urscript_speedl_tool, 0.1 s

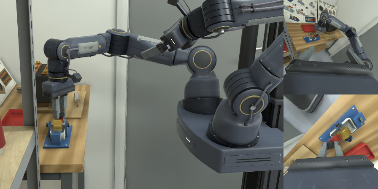R -266 484 1270, 1 100 0, -52 0 -85, 24. L 51 197 1097, -60 45 66, 53 -40 75, 110. Base. Camera 551, 1 30 95, 100 -3 0

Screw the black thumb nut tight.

speedl(in_tool([0.000, 0.000, 0.000, -0.02, 0.04, 2.03]), a=5) # right
rq_move(223) # right
speedl(in_tool([0.000, 0.000, 0.000, 0.00, 0.00, 0.00]), a=5) # left
rq_move(0) # left
set_base([0.000, 0.000, 0.00])
